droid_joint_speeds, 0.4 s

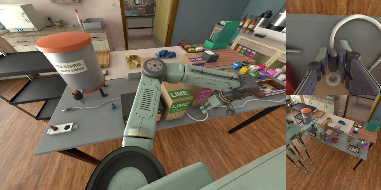R joints 24 103 93 99 -91 -91 -117, 422 -503 846, 22 -2 -98, 10 100 0, 17. Torso joints 610. Base. Camera 231 -26 1338, 64 -22 -74, -32 -95 0

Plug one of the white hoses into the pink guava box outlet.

[-0.03, 0.01, -0.03, -0.05, -0.01, -0.02, 0.07, 0.90, 0.000, 0.000, 0.000, 0.000]
